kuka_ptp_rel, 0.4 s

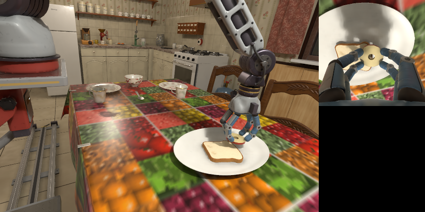R joints 28 68 72 0 40 -8, 812 -320 62, 0 0 -100, 94 -33 0, 37, tips 19 -26 145, 18 27 146, -18 27 145, -18 -29 146. Torso joints 529. Base. Camera 311 -663 369, 44 81 -37, 89 -45 6

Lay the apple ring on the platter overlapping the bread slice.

PTP_REL {A1 0.08, A2 0.48, A3 -0.58, A4 0.00, A5 0.10, A6 -0.08}
GRIP(22.8)
